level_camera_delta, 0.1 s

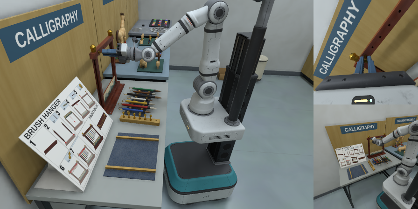R -255 345 971, -100 0 7, 5 77 64, 11. Base. Camera 687, 1 56 83, 100 -2 0

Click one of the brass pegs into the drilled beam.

R501500500501500500510 B500500500
